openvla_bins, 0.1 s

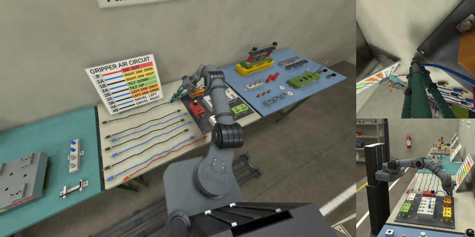R -27 -168 964, -67 52 54, 72 27 64, 20. Base. Head -13 55. Camera 715, 0 -57 -82

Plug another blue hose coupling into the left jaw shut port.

128 128 128 128 128 128 41 128 128 128 128 128
